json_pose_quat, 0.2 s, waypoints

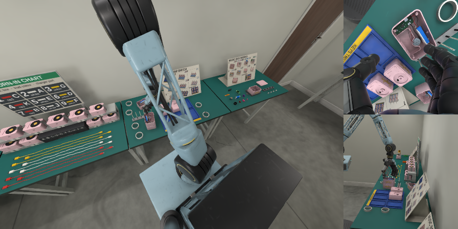R 567 -59 953, -1 3 -100, 85 53 1, 96, tips 0 -61 176, 30 58 178, 0 58 178, -30 59 178. Camera 1 161 1697, 50 -34 -80, -57 -82 0
{"arm": {"position": [0.567, -0.059, 0.953], "rotation": [0.010, -0.486, -0.874, -0.010], "gripper": 0.096, "thumb": [0.000, -0.061, 0.176], "index": [0.030, 0.058, 0.178], "middle": [0.000, 0.058, 0.178], "ring": [-0.030, 0.059, 0.178]}}

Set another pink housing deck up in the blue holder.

{"arm": {"position": [0.566, -0.042, 0.956], "rotation": [0.001, -0.409, -0.912, -0.004], "gripper": 0.097, "thumb": [0.000, -0.062, 0.176], "index": [0.030, 0.059, 0.178], "middle": [0.000, 0.059, 0.178]}}
